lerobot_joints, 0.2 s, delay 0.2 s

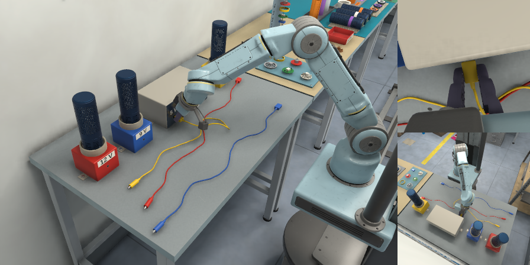R joints -30 34 7 90 -45 43 47, 601 313 46, 47 1 -88, 2 -100 0, 18. Torso joints 320. Camera -22 1079 773, 45 -64 -63, -81 -59 3
{"j1.pos": -29.9, "j2.pos": 34.2, "j3.pos": 7.2, "j4.pos": 90.2, "j5.pos": -44.5, "j6.pos": 42.7, "j7.pos": 46.6, "grip.pos": 24, "t1.pos": 319.7}

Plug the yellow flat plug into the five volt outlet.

{"j1.pos": -28.8, "j2.pos": 35.6, "j3.pos": 7.6, "j4.pos": 87.3, "j5.pos": -44.0, "j6.pos": 43.9, "j7.pos": 44.2, "grip.pos": 0, "t1.pos": 319.8}
